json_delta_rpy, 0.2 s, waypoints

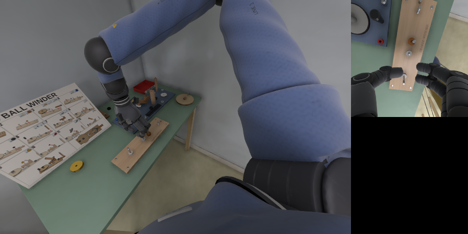R 535 -31 114, -7 -5 -100, -75 -65 9, 27, tips 0 -25 159, 15 24 160, -15 24 160. Base. Camera 128 -40 576, 63 -32 -70, -45 -89 0

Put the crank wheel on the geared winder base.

{"arm": {"position": {"x": 30.1, "y": -50.7, "z": -0.4}, "rotation": {"roll": -0.1, "pitch": -0.4, "yaw": -18.0}, "thumb": {"thumb_x": 0.0, "thumb_y": -0.2, "thumb_z": 0.1}, "index": {"index_x": 0.0, "index_y": 0.5, "index_z": -0.1}, "middle": {"middle_x": 0.0, "middle_y": 0.1, "middle_z": -0.1}}}
